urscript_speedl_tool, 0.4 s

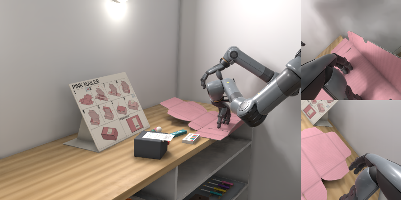R 356 398 2138, 0 100 1, -98 0 19, 70, tips 17 3 124, 27 90 124, 6 90 125, -16 90 121. L 376 538 1881, -3 100 3, -54 1 -84, 70, tips 17 -3 123, 28 -90 125, 6 -90 125, -16 -90 121. Base. Camera 1406, 0 22 98, 100 -2 0

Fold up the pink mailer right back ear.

speedl(in_tool([-0.011, 0.198, 0.118, 0.16, 0.01, -0.08]), a=5) # right
rq_move(70) # right
set_thumb([0.000, 0.000, 0.000]) # right
set_index([0.000, 0.000, 0.000]) # right
set_middle([0.000, 0.000, 0.000]) # right
set_ring([0.000, 0.000, 0.000]) # right
speedl(in_tool([0.000, 0.000, 0.000, 0.00, 0.00, 0.00]), a=5) # left
rq_move(110) # left
set_thumb([0.000, 0.000, 0.000]) # left
set_index([0.000, 0.000, 0.000]) # left
set_middle([0.000, 0.000, 0.000]) # left
set_ring([0.000, 0.000, 0.000]) # left
set_base([0.000, 0.000, 0.000])
